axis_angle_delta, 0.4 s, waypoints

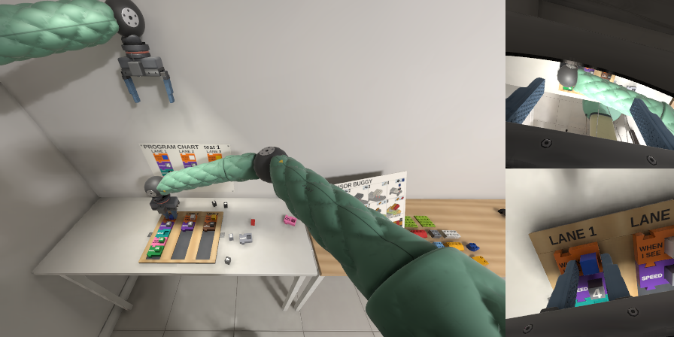R 651 412 43, 0 1 -100, 0 -100 -1, 30. L 756 352 575, 0 0 -100, 0 -100 0, 110. Camera 151 9 759, 77 0 -63, 0 -100 1

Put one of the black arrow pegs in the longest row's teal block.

right position: 1.3 -2.3 2.1; rotation: 0.53 -0.55 -0.64 0.2
left position: 0.0 0.0 0.0; rotation: 0.64 -0.76 0.09 0.1
